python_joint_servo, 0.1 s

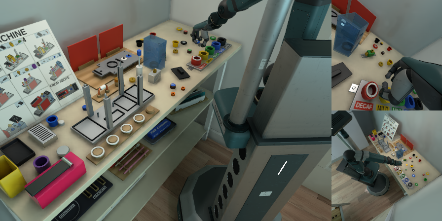R joints -29 -4 134 12 0, 423 218 939, 1 0 -100, 87 48 1, 4, tips 18 33 107, 18 62 108, 6 43 74. Torso joints 525. Base. Camera -626 501 1471, 74 -11 -66, -9 -99 7
arm.servo_j([-0.505, -0.067, 2.347, 0.211, -0.001])
arm.gripper.move(0.004)
arm.move_thumb(0.018, 0.033, 0.107)
arm.move_index(0.018, 0.062, 0.108)
arm.move_middle(0.006, 0.043, 0.074)
torso.move(0.525)
base.move(0.000, 0.000, 0.000)

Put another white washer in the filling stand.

arm.gripper.move(0.012)
arm.move_thumb(0.018, 0.024, 0.116)
arm.move_index(0.017, 0.072, 0.118)
arm.move_middle(0.005, 0.045, 0.087)
